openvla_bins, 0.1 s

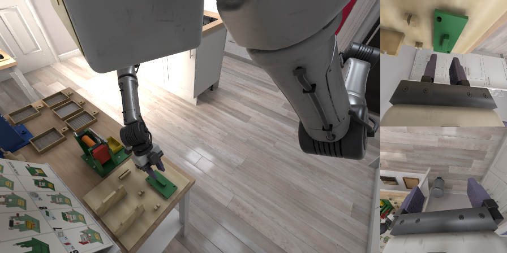R 466 -82 661, -4 64 77, 91 34 -23, 94. L -127 169 706, 34 83 44, 62 -55 55, 30. Base. Camera 721, 3 -69 -72

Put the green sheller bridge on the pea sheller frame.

128 128 128 128 128 128 255 128 132 132 128 128 128 82 128 128 128
